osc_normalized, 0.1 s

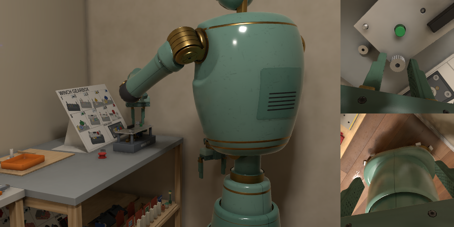R 283 -39 683, 0 0 -100, 0 -100 0, 110. L 553 207 902, 0 0 -100, 26 97 0, 34. Base. Camera -1011 868 1202, 87 -47 -15, -47 -88 0

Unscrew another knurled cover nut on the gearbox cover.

[0.000, 0.000, 0.000, 0.000, 0.000, 0.000, -1.00, -0.003, 0.003, 0.000, -0.001, 0.000, -0.362, 0.38, 0.000, 0.000, 0.000]
